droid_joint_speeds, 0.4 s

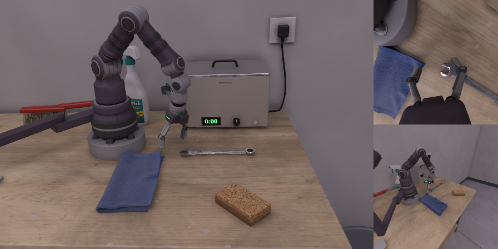R joints -3 40 28 120 13 37 20, 156 92 43, -27 0 -96, 0 100 0, 68. Camera 871 -451 497, -70 58 -41, 66 75 -5

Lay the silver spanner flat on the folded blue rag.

[-0.15, -0.16, 0.02, -0.15, 0.04, 0.17, -0.33, 0.57]
